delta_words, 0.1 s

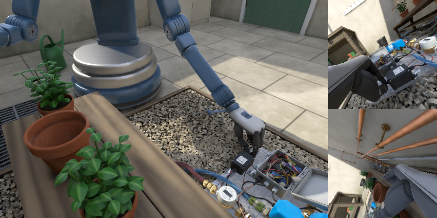R -538 223 523, 99 -1 -12, -11 42 -90, 136, tips 21 -16 175, 30 148 177, 6 149 178, -18 150 173, -40 147 146. L 360 685 609, 18 92 -35, -61 38 70, 0, tips 22 -55 174, 23 -79 178, 9 -64 89, -14 -60 79, -31 -60 72. Camera 775, -1 59 81, 100 2 0

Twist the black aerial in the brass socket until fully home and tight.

R right 0 tipaway 0t500500500 L left 1 tipnear 5 tipright 4t506461481i510546474m500500500r500500500l501500500
